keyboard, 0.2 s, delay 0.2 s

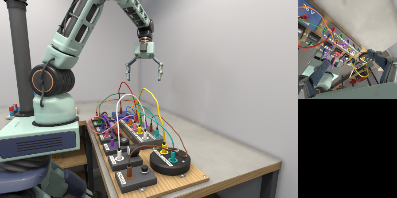R -25 56 843, -3 94 -33, 99 -2 -15, 138. Base. Camera 309, 0 17 99, 100 -1 0

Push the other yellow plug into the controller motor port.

esc
